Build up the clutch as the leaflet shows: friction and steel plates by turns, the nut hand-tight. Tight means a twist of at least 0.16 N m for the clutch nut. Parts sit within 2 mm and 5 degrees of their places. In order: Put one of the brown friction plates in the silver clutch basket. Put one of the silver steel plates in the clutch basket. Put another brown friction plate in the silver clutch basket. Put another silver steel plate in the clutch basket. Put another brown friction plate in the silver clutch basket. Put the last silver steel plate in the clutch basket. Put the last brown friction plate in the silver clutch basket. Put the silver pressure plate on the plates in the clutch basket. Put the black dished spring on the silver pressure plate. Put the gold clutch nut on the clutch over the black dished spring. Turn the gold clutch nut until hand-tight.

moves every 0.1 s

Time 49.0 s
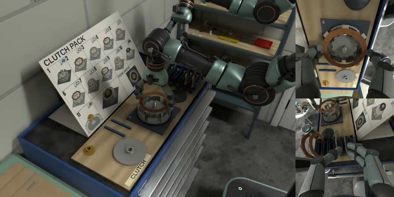C542 R529654507465571438416506554012t500484646i512514647m488514646e621616508 L509668432500600501586500449112t500566646i512439647m488435646e580621397

R502512499504496506500
hold
hold
hold
hold
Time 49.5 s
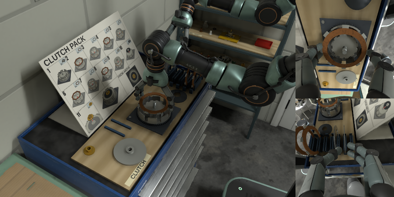C542 R529657507464571439414500551012t500484646i512514647m488514646e622617507 L509669432500600501586500449112t500566646i512439647m488435646e580621397

hold
hold
R500498498
hold
hold
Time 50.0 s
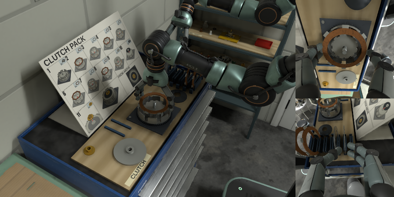C542 R529657507464571439414500551012t500484646i512514647m488514646e622617507 L509669432500600501586500449112t500566646i512439647m488435646e580621397

hold
R501501498 L501500499
R500504495 L501502499
R497509491 L502504499
R495511489 L502504499
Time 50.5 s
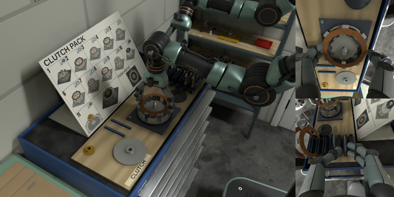C542 R528659505464571439414500551012t500484646i512514647m488514646e621617506 L509670432500600501586500449112t500566646i512439647m488435646e580621397

R496509490 L501503499499501500500
R498507492t500505500i500495500m500496500
Rt500506500i500494500m500495500
Rt500506500i500494500
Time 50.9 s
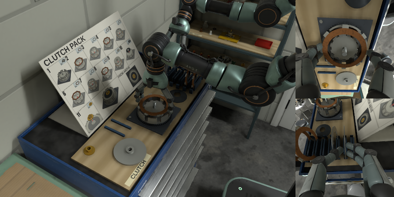C542 R526662502464571439414500551004t500489646i512510647m488510647e620617504 L509671432500600500585500448112t500566646i512439647m488435646e580621397

R501499499t500506500i500494500m500495500
R501499499t500505500i500495500m500495500 Lt500491502i500505501m500510502
Rt500501499i500498499m500498500 Lt500497501i500502501m500503501
Rt500508495i500493496m500495497 Lt500501500i500499500m500499500
